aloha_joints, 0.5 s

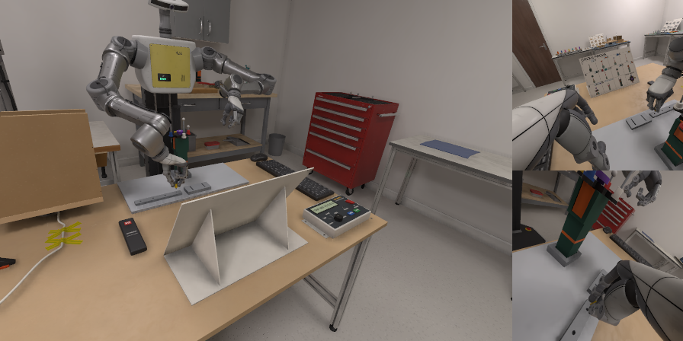R joints 57 34 -50 53 100 -76 -83, 710 -214 66, 0 0 -100, -17 99 0, 2, tips 17 41 134, 26 59 136, 7 61 136, -11 43 66. L joints 54 55 -68 128 31 -64 99, 596 80 245, 0 -41 -91, -100 0 0, 20, tips 15 -25 122, 17 -76 124, 7 -47 80, -11 -43 71. Torso joints 719. Base. Camera 1585 -525 557, -70 58 -42, 60 80 10
[0.945, 0.964, -1.185, 2.232, 0.549, -1.123, 1.732, 0.20, 0.015, -0.025, 0.122, 0.017, -0.076, 0.124, 0.007, -0.047, 0.080, -0.011, -0.043, 0.071, 0.990, 0.590, -0.878, 0.925, 1.750, -1.332, -1.444, 0.02, 0.017, 0.041, 0.134, 0.026, 0.059, 0.136, 0.007, 0.061, 0.136, -0.011, 0.043, 0.066, 0.719, 0.000, 0.000, 0.000]

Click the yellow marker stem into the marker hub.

[0.945, 0.965, -1.184, 2.232, 0.550, -1.123, 1.731, 0.20, 0.016, -0.024, 0.122, 0.017, -0.077, 0.123, 0.007, -0.047, 0.079, -0.010, -0.044, 0.071, 1.003, 0.796, -0.859, 1.352, 1.789, -1.322, -1.102, 0.00, 0.018, 0.054, 0.129, 0.025, 0.054, 0.134, 0.007, 0.053, 0.132, -0.011, 0.045, 0.061, 0.719, 0.000, 0.000, 0.000]
